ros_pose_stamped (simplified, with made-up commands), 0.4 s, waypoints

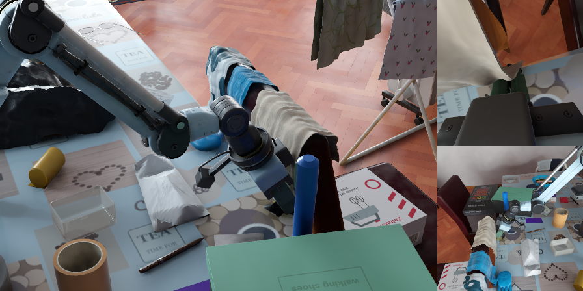R 509 137 683, 47 10 -88, 22 -97 1, 9. Camera 290 -704 1379, 10 82 -56, 99 -13 -1
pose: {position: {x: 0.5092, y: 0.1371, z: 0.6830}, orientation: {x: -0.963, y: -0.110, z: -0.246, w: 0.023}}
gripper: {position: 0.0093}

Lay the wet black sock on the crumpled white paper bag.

pose: {position: {x: 0.4823, y: 0.1905, z: 0.6811}, orientation: {x: -0.963, y: -0.110, z: -0.245, w: 0.028}}
gripper: {position: 0.0044}
